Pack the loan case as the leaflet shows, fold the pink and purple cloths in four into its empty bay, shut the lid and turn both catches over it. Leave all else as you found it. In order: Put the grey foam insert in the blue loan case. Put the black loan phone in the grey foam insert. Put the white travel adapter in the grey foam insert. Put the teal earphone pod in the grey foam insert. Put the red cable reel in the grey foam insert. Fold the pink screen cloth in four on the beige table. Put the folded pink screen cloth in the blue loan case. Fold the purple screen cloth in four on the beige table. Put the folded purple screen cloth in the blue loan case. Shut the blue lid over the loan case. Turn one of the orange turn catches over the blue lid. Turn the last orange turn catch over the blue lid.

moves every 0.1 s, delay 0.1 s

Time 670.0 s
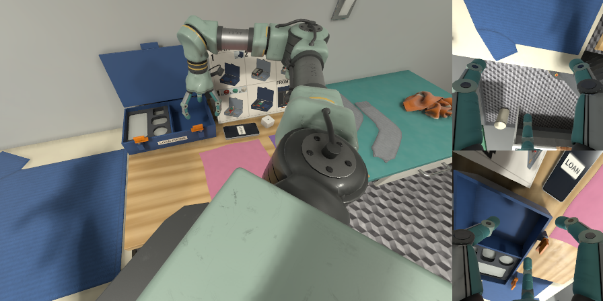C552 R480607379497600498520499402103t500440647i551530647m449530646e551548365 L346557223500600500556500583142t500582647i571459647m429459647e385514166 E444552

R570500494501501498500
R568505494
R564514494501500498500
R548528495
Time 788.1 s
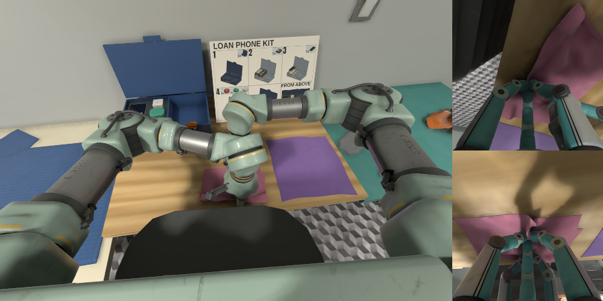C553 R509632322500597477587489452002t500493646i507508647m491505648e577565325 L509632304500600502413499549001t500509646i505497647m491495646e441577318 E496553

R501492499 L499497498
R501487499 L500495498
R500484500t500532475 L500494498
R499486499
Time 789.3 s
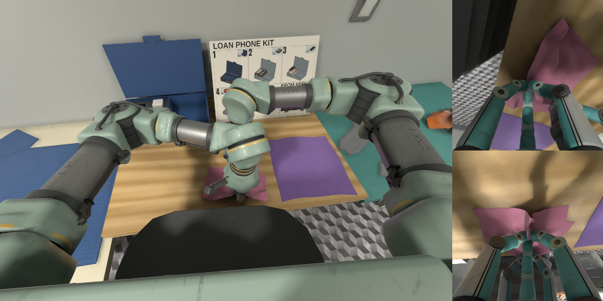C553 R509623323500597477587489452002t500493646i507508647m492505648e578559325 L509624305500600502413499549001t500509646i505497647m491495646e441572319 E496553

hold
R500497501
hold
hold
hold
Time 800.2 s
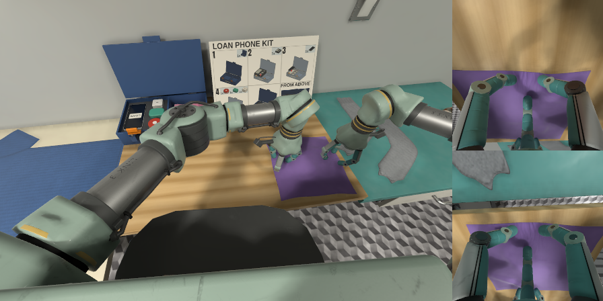C553 R597632341495600500458498409040t500473647i525514646m476514647e633560280 L547632337505600500442502582040t500527646i525485646m476486646e477569314 E496553

Rt500505500i497498501m505498500 Lt500495500i497502501m504502500
Rt500505500i497498500 Lm504502500
Rt500505500i496498500m504497500 L499500499t500495500i496502500m504503500
Rt500505500i496498500m504497500 Lt500495500i496502500m504503500
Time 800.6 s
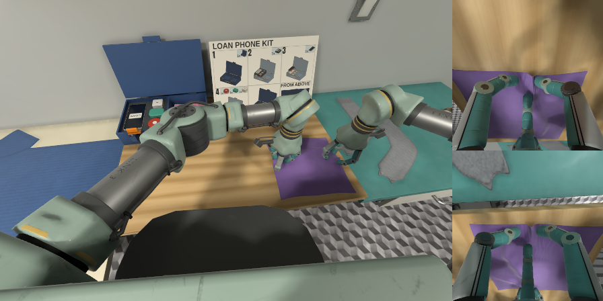C553 R597632341495600500458498409030t500478647i522513646m480512647e633560280 L547632336505600500442502582031t500522646i522487646m480488647e477569314 E496553

Rt500505500m504497500 Li496502500m504503500
Rt500505500i497498500m505497500 Lt500496500i497502500m504502500
Rt500505500i497498500m505497500 L499501499t500496500i497502500m504502500
Rt500504500i497498500m505497500 Lt500496500i497502500m504502500
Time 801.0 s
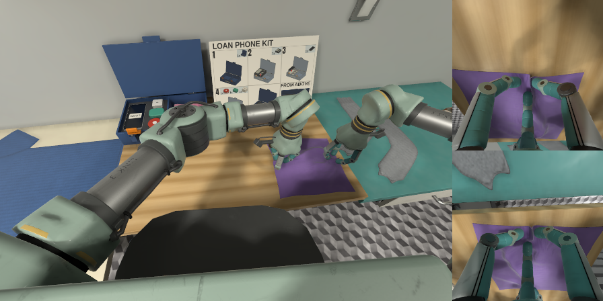C553 R597633341495600500458498409019t500485646i518511646m485508647e633560280 L547632336505600500442502582020t500516646i518490646m484491647e477570313 E496553

R499500498t500504500i497498500m505497499 L499500499t500496501i497502501m504503500
Rt500504501i497498501m505497500 Lt500496501i497502501m504503500
Rt500504501i497498501m505497500 Lt500496501i497502501m505503500
R499501499t500505500i497498500m504498500 L499501498t500494500i496503500m505503500
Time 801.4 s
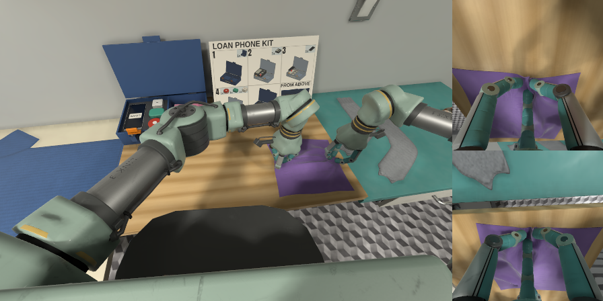C553 R597632341495600500458498409010t500490647i514509647m490505647e633560280 L547632337505600500442502582012t500512647i515491647m488493647e477569314 E496553

Rt500506500i495497500m505497500 Lt500494500i495503500m506503500
R499501499t500506500i495497500m506497500 Lt500493499i495503500m506504499
Rt500505500i496497500m506496499 Lt500499499i495503500m503502499
Rt500502499i494496499m502498498 L499501499i495504499
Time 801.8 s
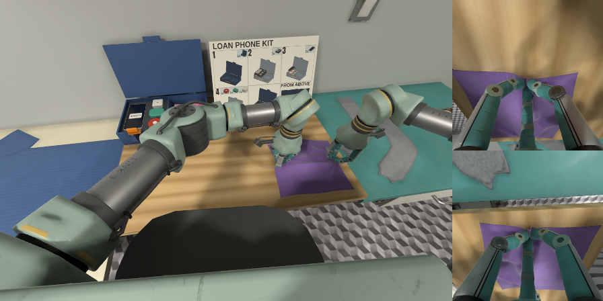C553 R597632341495600500458498409003t500494648i512507648m493504649e633560281 L547632337505600501442502582006t500508648i511493647m490494649e477569314 E496553

R500501498t500509495i490494494m512493492 Lt500496498i497502498m505504497
Rt500522486i474485481m528484478 Lt500482491i483510488m520512486
Rt500533475i463479465m540478461 L499500499t500471482i470518474m533520472
Rt500535472i460476460m541477456 Lt500464473i463523461m540525458
L499500498m536525460
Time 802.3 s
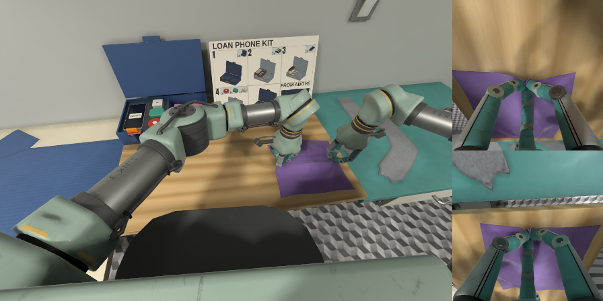C553 R597632341495600500458498409000t500496647i511507647m495504647e633560280 L547632337505600500442502582001t500507647i507492646m496493646e477569314 E496553

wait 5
L499501498
hold
R499501498 L499500498
hold
hold
R499500499
L499501499
hold
L499500498
R499501498
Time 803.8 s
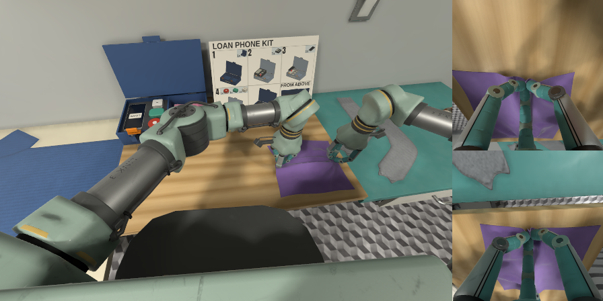C553 R597632341495600500458498409000t500496647i511507647m495504647e633560280 L547632337505600500442502582000t500506647i507493646m497493646e477570314 E496553

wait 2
R499494498 L499494499
R499488498 L499488499
R499483499 L499483499
R499482499m539476457 L498482498
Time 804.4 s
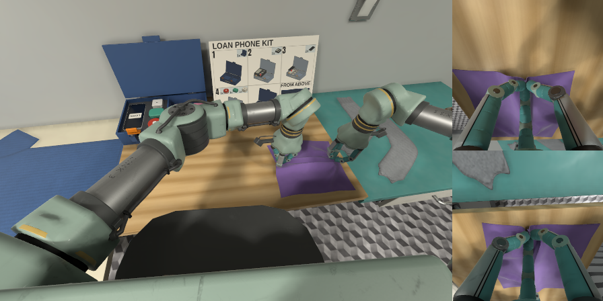C553 R597631341495600500458498409000t500496647i511507647m496504647e633559280 L547631336505600500442503582000t500506647i507493646m497493646e477569313 E496553

L498487498
hold
R499497499
R499498499
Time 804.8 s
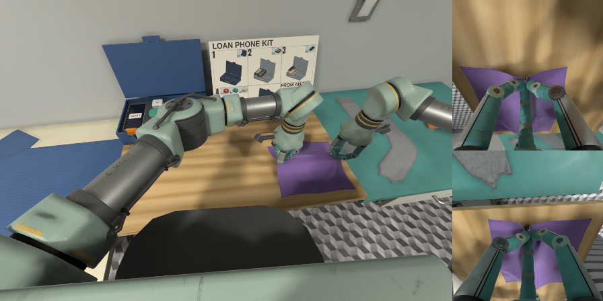C553 R597627341495600500458498409000t500496647i511507647m496504647e633558279 L547627336505600500442503582000t500506647i507493646m497493646e477566314 E496553

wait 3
R499484499 L498484498
R500470499 L498470499
R500454499 L498454499
R499447499 L497448498
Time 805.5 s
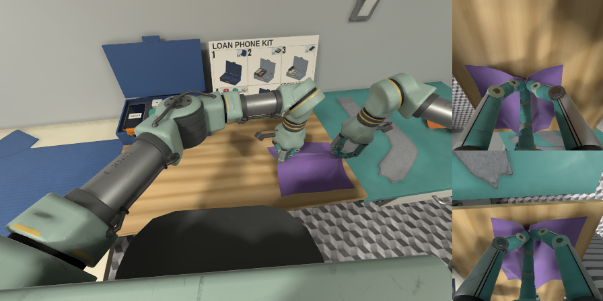C553 R596623341495600500458498409000t500496647i511507647m496504647e634556279 L547623336505600500442503582000t500506647i507493646m497493646e476563315 E496553

R496443500 L494444499
R491444502 L489444501501500500500
R477449506502500500500 L477449505503500500500
R463458510504500500500 L463457509505500500500
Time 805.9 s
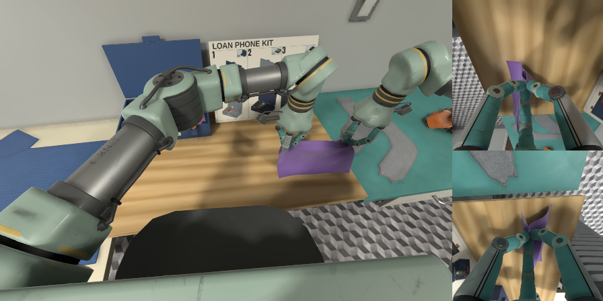C553 R596606341495600500458498409000t500496647i511507647m496504647e634550280 L545606336505600501442502582000t500506647i507493646m497493646e474551317 E496553

R448472514506499500500 L449472512506499500500
R440484517507499500500 L440484515507499501500e444493510
R436494519508499501500e474499538 L435494516507499501500e441500508
R435498519508499501500e472502538 L435498516507499501500e441501505
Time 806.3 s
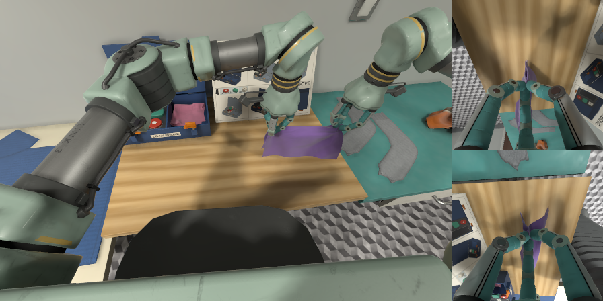C553 R581595346495600506459503409000t500496647i511507647m496504647e628547289 L531594341505600507442497581000t500506647i507493646m497493646e460543320 E496553

R435498519508499501500 L435498516508499501500e440499502
R435499518508498501500 L436499516508498502500e441500498
R435500518508499501500 L435499517508499502500
R435499518508499502500 L435499517508499502500
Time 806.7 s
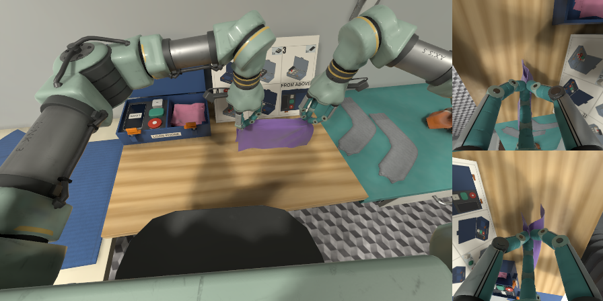C553 R560594353494599515460511409000t500496647i511507647m496504647e618547301 L509594347504599517441489580000t500506647i507493646m497493646e439543321 E496553

R435498519508499502500 L435498517508499501500
R436499518508499501500 L436500515508498501500
R439503514508498501500 L440503512507498501500
R446509507508499501500 L447509505507499501500
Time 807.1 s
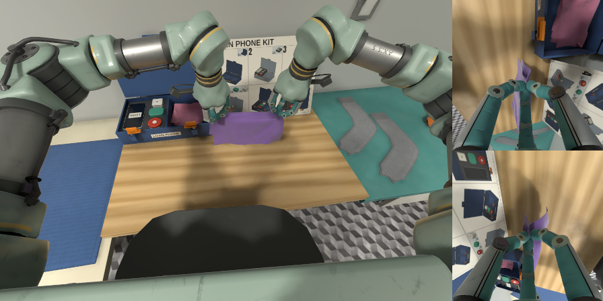C553 R538594360492597524461519410000t500496647i511507647m496504647e604548313 L488593353502597526440481577000t500506647i507493646m497493646e420543317 E496553

R466518492507499501500 L466518491506500501500
R485527478506500501500 L485527477505500501500
R501528466 L501528465504500501500
R507526459502500501500 L507526459
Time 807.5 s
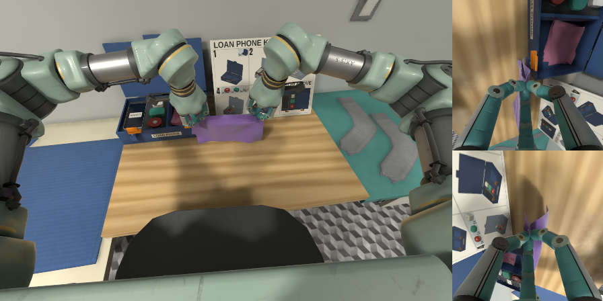C553 R525599360491595531462526411000t500496647i511507647m496504647e597552318 L475599352501595533439475575000t500506647i507493646m497493646e408547313 E496553

R508522455 L508521456
R506520454499499500500 L506520454499500500500
R505520454498500500500 L505520455497500500500
R505520456497500499500 L505521456496500499500
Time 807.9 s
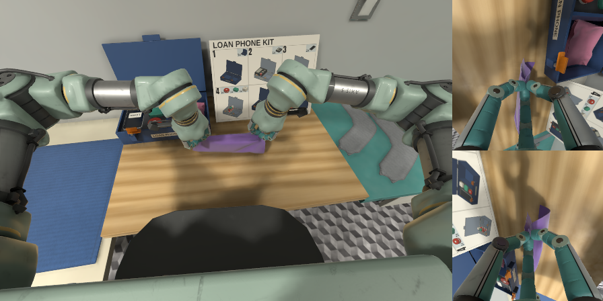C553 R527608346491594533462527412000t500496647i511507647m496504647e601558315 L476607339500594535440473575000t500506647i507493646m497493646e406552313 E496553

R505520461496500499500 L505520461496500499500
R505517468496500499500 L504517467496500499500
R503511479 L503511479
L501505489
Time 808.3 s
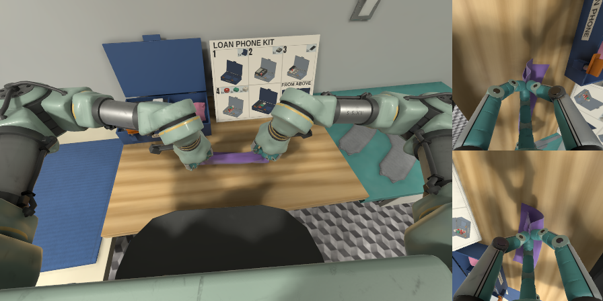C553 R529615332491595530462524411000t500496647i511507647m496504647e603563313 L478614325501595531439476576000t500506647i507493646m497493646e408558313 E496553

hold
hold
hold
R501508490498501500500 L500508492499501500500
R502517480497503500500 L502517485497503500500
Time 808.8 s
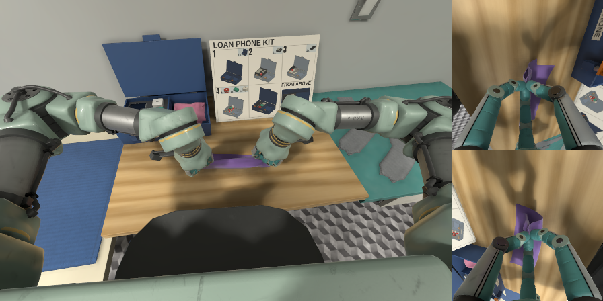C553 R529616330491595528462523411000t500496647i511507647m496504647e604564313 L479616323501596529439478576000t500506647i507493646m497493646e408559313 E496553

R503525472495504499500 L503525480496504500500
R503527471495504499500 L503527479495504500500
R502526474495504499500 L502526482495504499500
R502523478496504500500 L501524485495504499500
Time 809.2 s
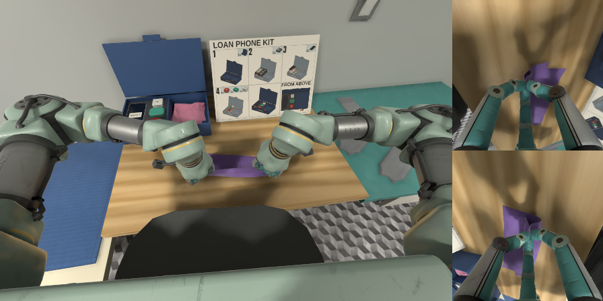C553 R530623323493597524459519411000t500496647i511507647m496504647e604569312 L479623318502597525442481579000t500506647i507493646m497493646e409564313 E496553

R501515485497502500500 L500515490
R501507492 L500507494
hold
hold
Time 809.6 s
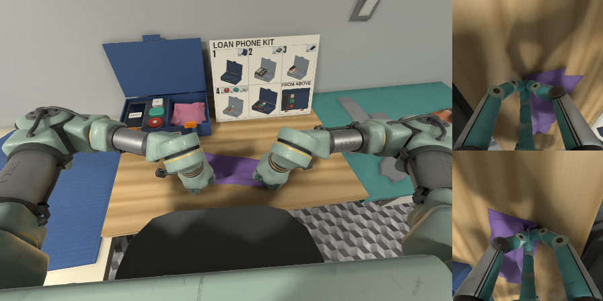C553 R531630317494598521456516412000t500496647i511507647m496504647e604574310 L480630314504598521445485582000t500506647i507493646m497493646e409570312 E496553

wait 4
R500500500
hold
hold
hold
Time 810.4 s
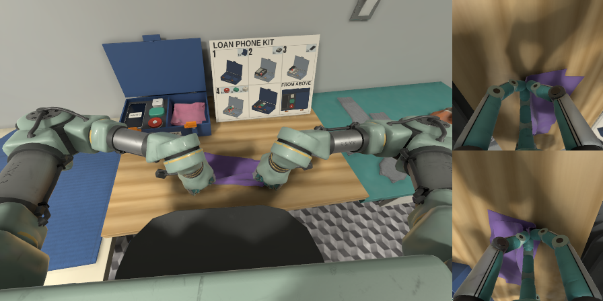C553 R531630317494598520456516412000t500496647i511507647m496504647e604574310 L480630313504598521445485582000t500506647i507493646m497493646e409570312 E496553

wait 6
Li464523462m535525461
Rt500526480i467480470m532480468 Lt500474480i470520472m528521471
Rt500505493i486491489m511492489 Lt500494493i489509490m508509490
Rt500485499i505502498m489505498 Lt500513499i508498499m488497500
Rt500482500i509505500m484509500 Lt500516500i513495501m483494501
Rt500481501i511507501m483511501 Lt500517501i515492502m480493503
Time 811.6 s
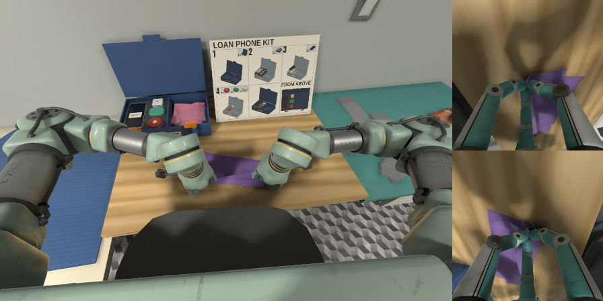C553 R531630317494598520456516412006t500489645i511506645m492504644e604574310 L480630313504598521445485582005t500512645i509494644m494494644e409570312 E496553

Rt500490501i508505502m489507502 Lt500509501i509495502m488496502
Rt500498501i503502501m496502501 Lt500502501i503498501m496499501
R500498499t500501500 Lt500499500
R500490500500499500500t500506498i492496497m508495497 L499491499
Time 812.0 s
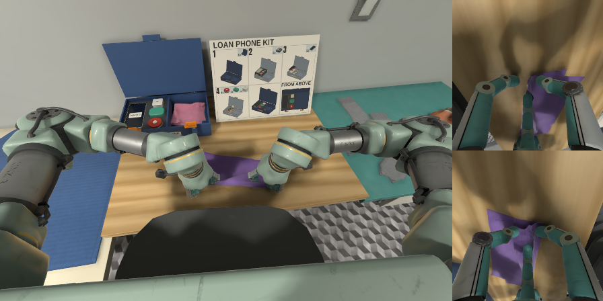C553 R531630317494598520456516412032t500476647i521512647m479512647e604574310 L480630313504598521445485582032t500524647i521488647m479488647e409570312 E496553

R501480503500496499500t500512495i485491493m515491493 L498481499500498500500t500499500
R498475513499486498500t500500501i501500500m500501500 L500475499499495500500
R494476524498475497500t500496502m495503502 L504476499497491500500
R490478533496465497500 L507479500495487499500
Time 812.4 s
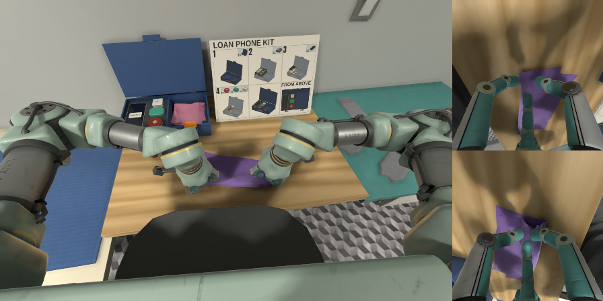C553 R531625320493598519464516408017t500482645i513507644m486508644e604570311 L480624313503598520442485580030t500523647i520488647m480488647e409567312 E496553

R488479538495460496500 L509480500495485499500
R485480538495457496500 L511482501495484499500
R482483536496456496500 L514484500495484499500
R478487530496456496500 L520488501495484499500
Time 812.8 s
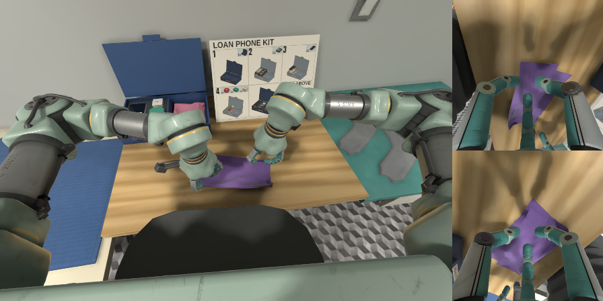C553 R527618332491599510510511401030t500477647i520511646m480511646e602561314 L483618314501599515429490570030t500523647i520488647m480488647e412564314 E496553

R474492524496456496500 L525492501495484499500
R469497518496456495500 L531498502495484499500
R465501513496456495500 L536501503495485499500
R463503509497457496500 L538504504495485499500
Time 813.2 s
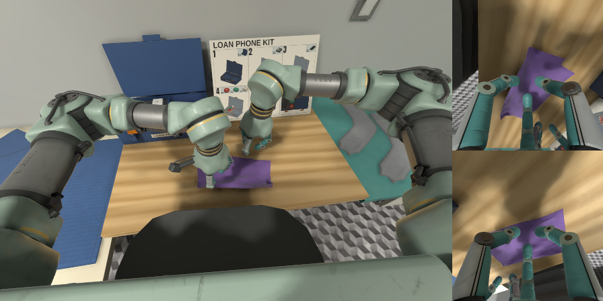C553 R518616340494600500558504418030t500477647i520511646m480511646e591554321 L492616314500600509417495555030t500523647i520488647m480488647e421565317 E496553

R464504507497459496500 L538504503495486499500
R469504505497465497500 L533504502496487499500
R475503503497473497500 L527503502497490499500
R484501501498483498500 L517502501498494500500
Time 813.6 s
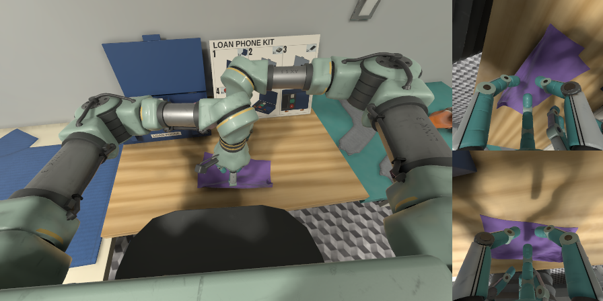C553 R507618343500600494588498452030t500477647i520511646m480511646e575550326 L504618315500600503409498541030t500523647i520488647m480488647e435568319 E496553

L508500500499497500500
R497499499500497500500
hold
hold
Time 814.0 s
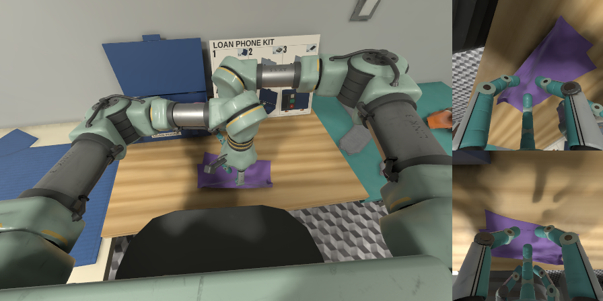C553 R504619343502600493593496463030t500477647i520511646m480511646e569549327 L507618316499600502407499538030t500523647i520488647m480488647e439569319 E496553

hold
R509498499 L487500500499500497500
R518498499 L474501501498500494500
R524498499 L460502503496500491500
R523499498 L453503506495500489500
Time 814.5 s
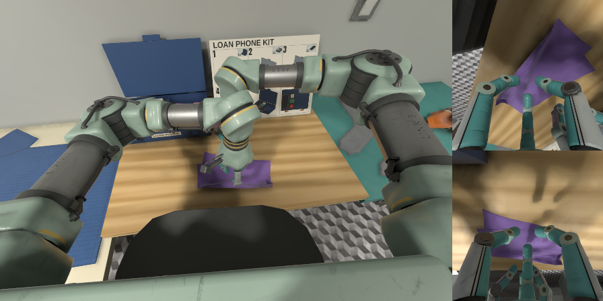C553 R506619343501600493593496462030t500477647i520511646m480511646e572549327 L504619316502600501407502538030t500523647i520488647m480488647e434571318 E496553

R516499498 L452505512495500489500
L454507519495500489500
L461509526495500490500
L468511530496500491500
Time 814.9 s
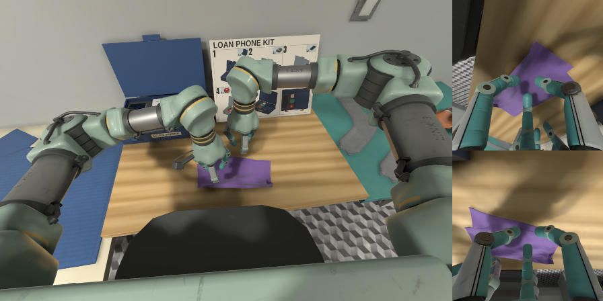C553 R512618343501600493593496462030t500477647i520511646m480511646e578549326 L489620320515599495408516537030t500523647i520488647m480488647e413577311 E496553

L478515525497500493500
L487519516
L495520507
L499519502
